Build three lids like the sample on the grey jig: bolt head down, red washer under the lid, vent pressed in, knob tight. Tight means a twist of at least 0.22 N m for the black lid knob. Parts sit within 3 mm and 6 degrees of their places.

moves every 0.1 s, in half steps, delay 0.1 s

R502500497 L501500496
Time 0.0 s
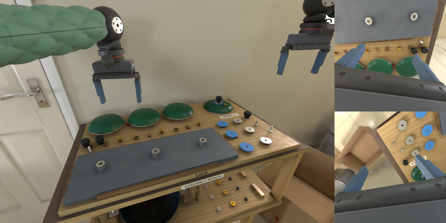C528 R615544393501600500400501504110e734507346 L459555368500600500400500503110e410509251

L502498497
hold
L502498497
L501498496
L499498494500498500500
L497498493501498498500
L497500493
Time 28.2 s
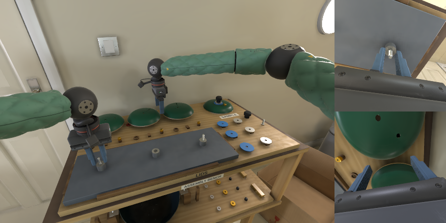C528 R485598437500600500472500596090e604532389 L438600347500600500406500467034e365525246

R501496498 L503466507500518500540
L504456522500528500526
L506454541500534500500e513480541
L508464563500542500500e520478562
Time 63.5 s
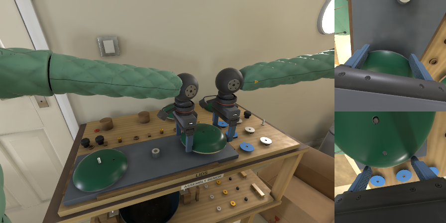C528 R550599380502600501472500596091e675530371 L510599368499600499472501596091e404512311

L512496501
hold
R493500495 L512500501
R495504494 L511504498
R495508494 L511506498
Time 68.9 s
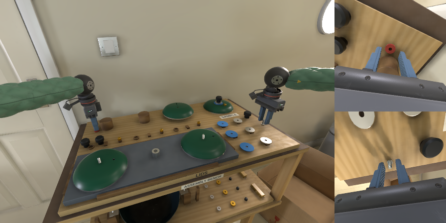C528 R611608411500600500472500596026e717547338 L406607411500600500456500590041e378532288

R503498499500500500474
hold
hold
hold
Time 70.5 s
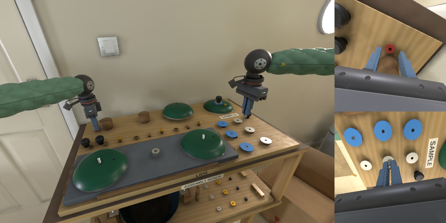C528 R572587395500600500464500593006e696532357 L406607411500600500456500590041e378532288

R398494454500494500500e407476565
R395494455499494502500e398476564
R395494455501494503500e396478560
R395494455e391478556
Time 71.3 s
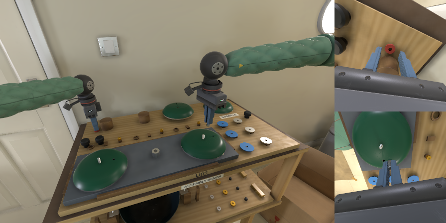C528 R527586378500600500456500590006e657521377 L406607411500600500456500590041e379532288

R396498453502494501500e376492536
R395500455500494500500e374496532
R397502456499494502500e373500527
R397508456499494502500e373504522
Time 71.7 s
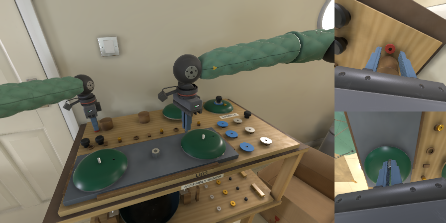C528 R508586370501600500453500588006e634517382 L406607411500600500456500590041e379532288

R398514454
R406522460502496501500
R422528466502494501500
R448534477
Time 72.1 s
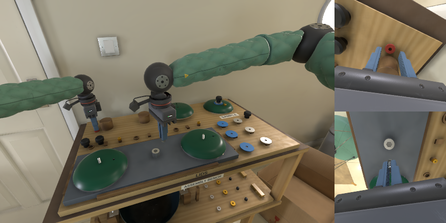C528 R488591362501600500450500587006e612518385 L406607411500600500456500590041e379532288

R471534485499498502500
R492522494
R501506498
hold
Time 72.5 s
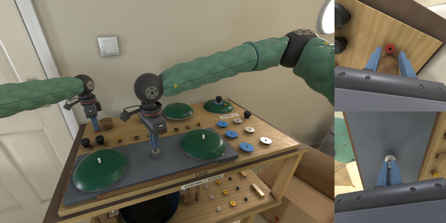C528 R484596361500600500449500586006e607521386 L407607411500600500456500590041e379532288

hold
R501502498
R503508499500502500500
R504510498
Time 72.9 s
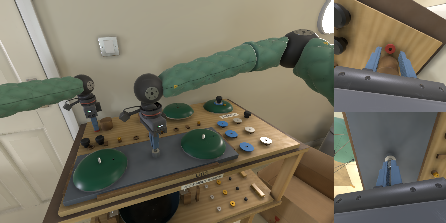C528 R484597360500600500449500586006e607521386 L406607411500600500456500590041e379532288

R504510498e488512504
R503508499
R501506498
R501504498
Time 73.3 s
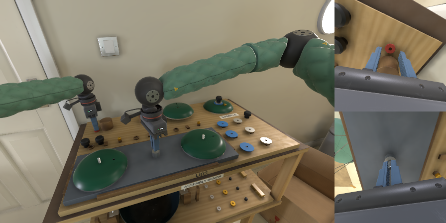C528 R484599361500600500450500587006e607522386 L406607411500600500456500590041e379532288

hold
hold
L501512498
L499526497
L499524497
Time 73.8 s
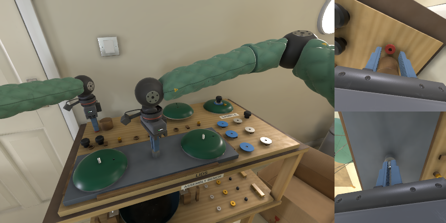C528 R484599361500600500450500587006e607522386 L406610411500600500456500590041e378533288

L501512498
hold
L504498498
R502500497502500501518 L504496498502500501480
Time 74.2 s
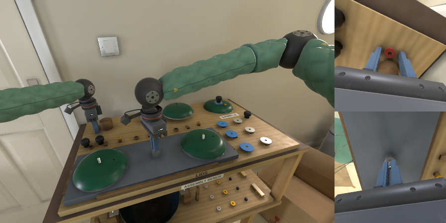C528 R484599361500600500450500587006e607522386 L406611411500600500456500590041e378534288

hold
L501496498500500500500
hold
R503498499
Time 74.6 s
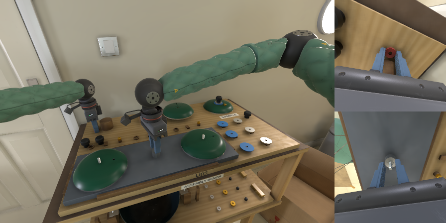C528 R484599360500600501450499586024e607522386 L406611411500600500456500590024e378534288

L504496498500500500496
R503494499500500500540 L504494498
R503476502500502500540 L504476498
R507458507500502500540 L504456498e510492514
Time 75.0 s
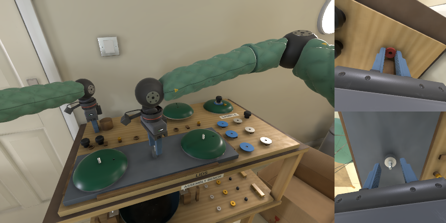C528 R484598361500600500450500587064e607521386 L406610411500600500456500590024e378534288

R516448526500504500526 L509432494500498500500e510482510
R528450548500506500500 L519418486e510478507
R541466574500506500500 L541420475500498500500e506480499
R550488590499506502500 L564434459500498500500e503478495
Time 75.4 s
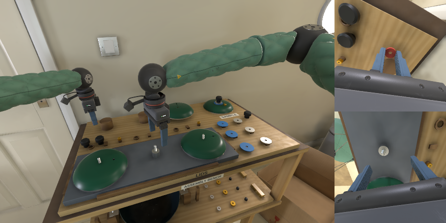C528 R489589370500600500453500588090e615518385 L410595409500600501455500589024e378527285

R555502600500508500500 L582462447499496502500
R555506600500508500500 L591482441
R553504599500508500500 L596494437498498499500
R552504598500506500500e528524505 L596494437499498497500e501498498
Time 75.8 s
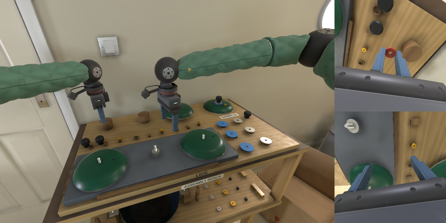C528 R500590391500600499458500591090e627523385 L428590397499600500453499588024e377523281

R552502598503506499500e522520503 L596494437e505492503
R553502599503508499500e519522504 L598492438500498500500
R553504597500508500500e514526505 L597492440500496500500
R553504599500506500500e508526506 L597494440498496499500
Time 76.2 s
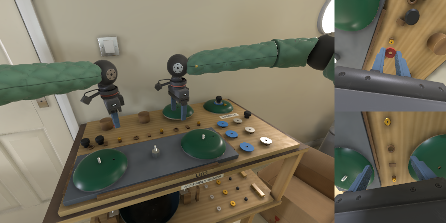C528 R511590412500600500463500593090e636525384 L447589384500600501452499587024e378519279

R553504599502506501500e505526506 L596494437
R552502598502508501500 L596492437498498499500
R553502599500508500500 L597492436
R553504599501506498500 L598494438500498500500
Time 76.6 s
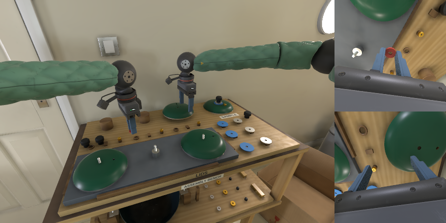C528 R522592433500600499468501595090e640529384 L467588371500600500450500587024e380515281

R548508589503506499500 L588500446500498500500e522490532
R543514575502506501500 L577506451498498499500e520492531
R532522553502504501500 L555516465498498499500e514504529
R517528531501504498500 L534524479e507514524
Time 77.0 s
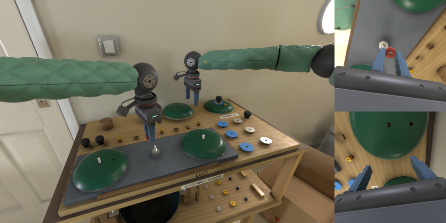C528 R530595449499600500471500596090e641532385 L482590362500600500449500586024e384512286

R507520512 L514520490
hold
hold
L504496498
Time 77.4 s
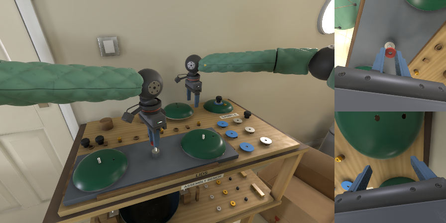C528 R531597451500600500472500596090e641533385 L484593360500600500448500586024e385513287

hold
hold
L503504499
L506508499
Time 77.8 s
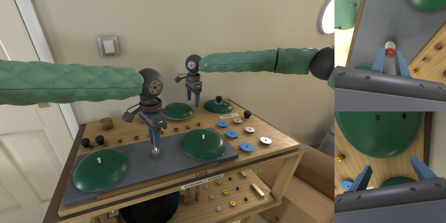C528 R531598451500600500472500596090e641533385 L484593361500600500448500586024e385513287

L506510499
L504510498
L501508498
L501506498
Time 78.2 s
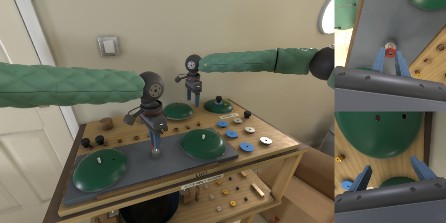C528 R531598451500600500472500596090e641533385 L484596361500600500449500586024e385514288

L503504499
hold
hold
hold
L503512499
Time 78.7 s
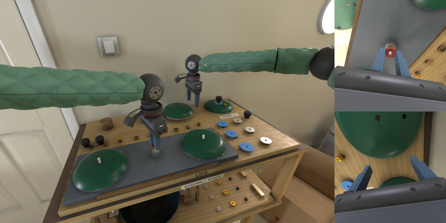C528 R531598451500600500472500596090e641533385 L484596361500600500449500586024e385514288

L503528499
L502528497
L502514497500500500516
hold
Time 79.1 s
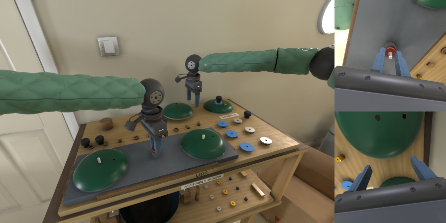C528 R531598451500600500472500596090e641533385 L484601361500600500449500586024e384517289

L503498499
hold
L503494499500500500540
L502476501500500500540e503496502
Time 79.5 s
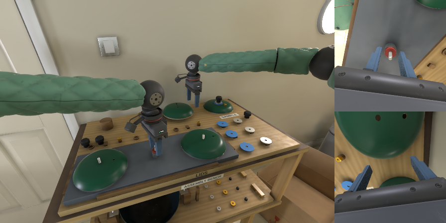C528 R531597451500600500472500596090e641533385 L484601361500600500449500586050e384517290

L503456507502502501529e506488502
L505440525502506501500e512486511
L506434548500508500500e520488524
L506446577500508500500e529494542
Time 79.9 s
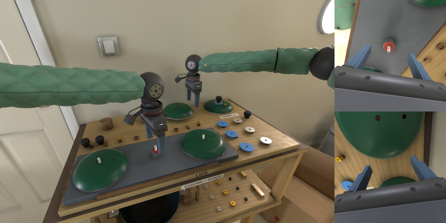C528 R531597451500600500472500596090e641533385 L484590366500600500452500587090e387512290

L508466598500510500500e539504560
L508486609500510500500e545514572
L509498611500510500500e547522576
L509506611502510501500e549528577
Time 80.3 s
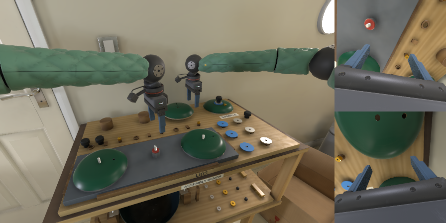C528 R531598451500600500472500596090e641533385 L486586388500600499458501591090e395512301

L510510613502510501500e554532581
L508512612502508501500e556534577
L507514614503510499500e561538578
L507518614503510499500e563542577
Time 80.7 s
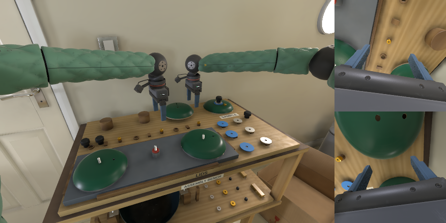C528 R531598451500600500472500596090e641533385 L487588409500600499463501593090e406515315

L509520611502510501500e568546578
L509520601502508501500e567546572
L507524589502508501500e563552567
L504528566502506501500e548548550
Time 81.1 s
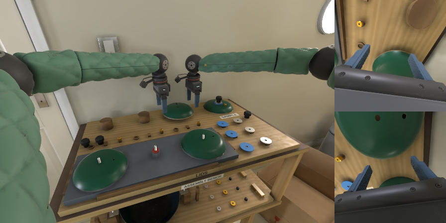C528 R531598451500600500472500596090e641533385 L488593431500600499470501595090e418522328

L503528538502504501500
L503518517
L502504504
hold
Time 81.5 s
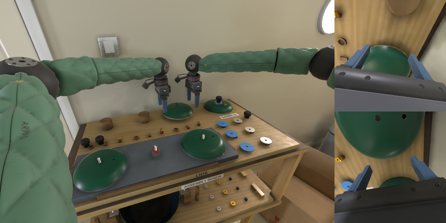C528 R531598451500600500472500596090e641533385 L489598439500600499472501596090e422525331

hold
R501516498 L501516498
R499534497 L499532497
R499542497 L499540497
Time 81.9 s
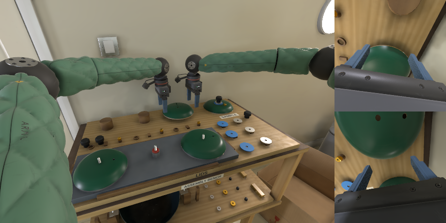C528 R531601450500600500472500596090e641535386 L488601438500600500472500596090e421527332

R501534498 L501534498e510534517
R499520497 L506522499e515528517
R496510495 L510508500e518522517
R492502494 L514500500
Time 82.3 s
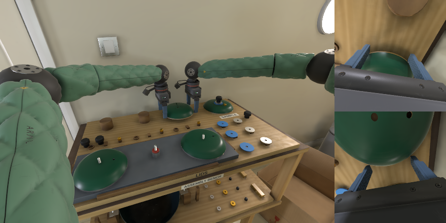C528 R530606450500600500472500596090e640537386 L489606439500600500472500596090e421529332

R491496496 L513496502
R491480496501500503500e471500507 L513478502
R491458492501502503500 L514456500501502498500
R492436480499510504500 L513436499502510497500
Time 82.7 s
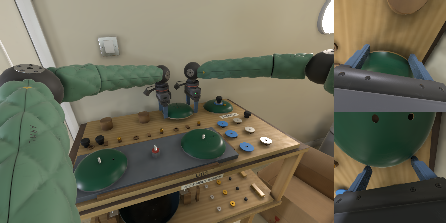C528 R530605451501600500472500596090e640534386 L489604439499600499472500596090e422527332

R490428464499520504500 L508430498502520497500
R485430441499528504500 L502432487502530497500e503494499
R478440419499534504500 L496440471499534497500
R473452401499536504500e493476495 L492452456499536497500
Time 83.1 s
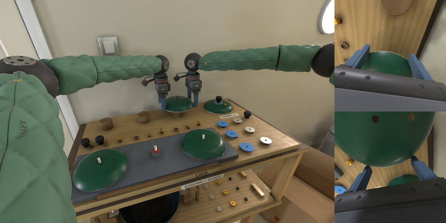C528 R529591440501600500491500600091e643528383 L486591436498600500490500600091e419521329

R469466394499536504500e489478498 L491468446501538496500
R466480390499536504500e486484500 L493482442501538496500
R465488389499536504500 L495490441498538496500
R462494392499536504500 L496494442498538496500
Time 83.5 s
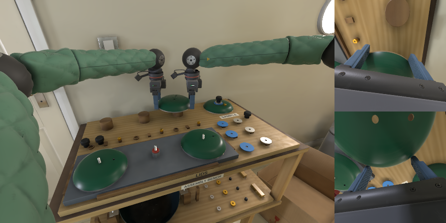C528 R524587421501600500514499599091e645521381 L482586427498600501513499599091e410520321

R461496394499536504500 L497498440498538496500
R460498392499536504500e465486505 L500500437498538496500e468520476
R459498394501536503500 L501502435498538496500e470516477
R457496396502534504500 L501500435498536496500
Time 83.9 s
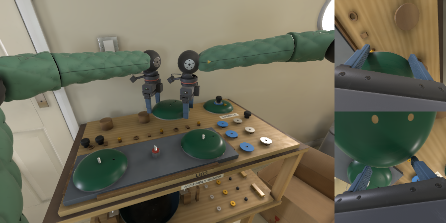C528 R518587399502600499539500592091e641516380 L478587415498600501539499592091e401521313

R458498399502534504500 L502500433497536498500
R456500397501536506500 L503500432497538498500
R455500399501536506500 L506502431495538497500
R454500401502536504500e431478501 L505502429495538497500e473520476
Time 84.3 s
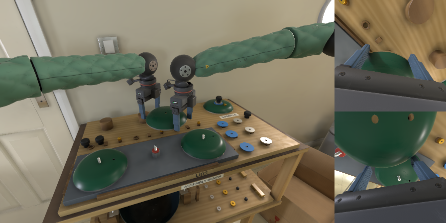C528 R510588378501600499562500579091e634511380 L476587403499600502561499579091e394523306

R451500401501536503500e424474501 L506504427497538498500e472518474
R452502404501534503500e420478501 L505504426497538498500e472520474
R453506410503534502500 L506508427496536499500e474522475
R456512419503532502500 L507512432496534499500
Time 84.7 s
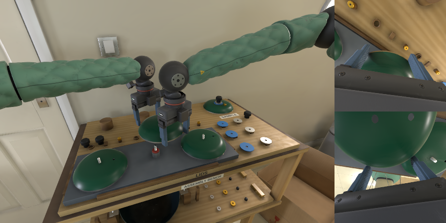C528 R499589354501600499582500557091e620503379 L475589388499600502581500558091e387524298

R460514431503528502500 L508516438494530498500
R469516450502522504500 L509518451494524498500
R479520471501516503500 L511524466497518498500
R488530489 L512534479497510498500
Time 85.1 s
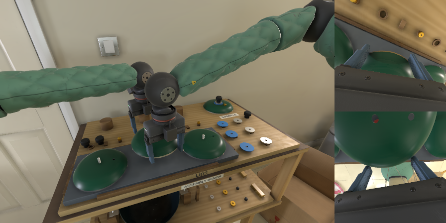C528 R494593343501600499590500543091e609501378 L475592381499600502590500544091e384527294

R494538501503502502500 L509540487e497528508
R495526507 L507528490496502499500
hold
hold
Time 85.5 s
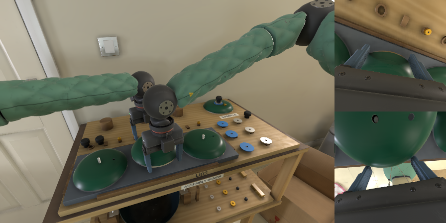C528 R493599341500600498591500541091e607503379 L475599380499600502591500541091e383529295

hold
hold
R499502509 L507504493
R499506509 L507508493
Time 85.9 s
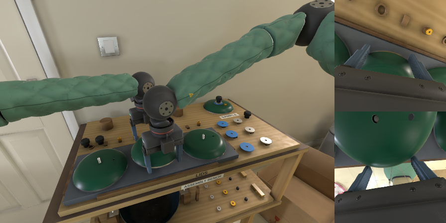C528 R493599341500600499591500541091e607503379 L475599379499600502591500541091e383529295

R497510508 L507510490
R497508508 L507510490
R498508506 L507510490
R498506506 L508508491
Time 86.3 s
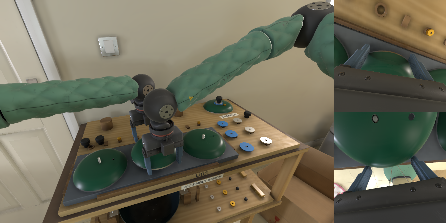C528 R493602341500600499591500541091e606505380 L475601380499600502591500541091e383531295

hold
hold
hold
R497508508 L507510490
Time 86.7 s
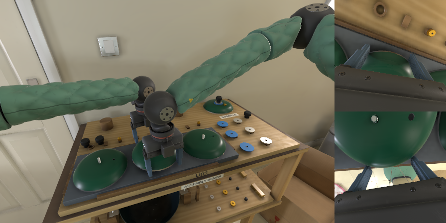C528 R493603341500600499591500541091e606505380 L475602380499600502591500541091e383531295

R497518508 L506522492
R497518508e481516506 L506522492
R498510506 L506510492
R501500498 L504502498
